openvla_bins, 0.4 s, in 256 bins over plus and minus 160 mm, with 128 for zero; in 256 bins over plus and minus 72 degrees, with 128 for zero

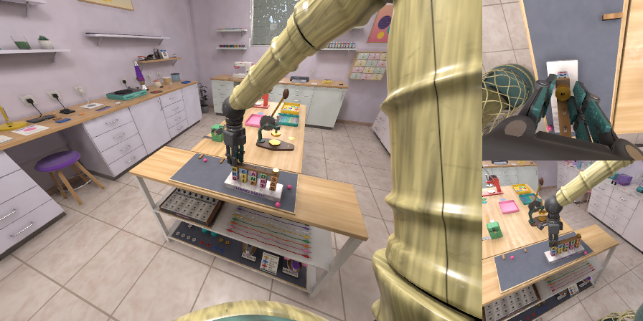R -26 -5 723, 0 81 59, 66 -44 61, 33. Base. Head -12 36. Camera 578, 0 -81 -59

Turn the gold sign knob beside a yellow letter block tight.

128 128 128 127 91 101 75 128 128 128 128 128
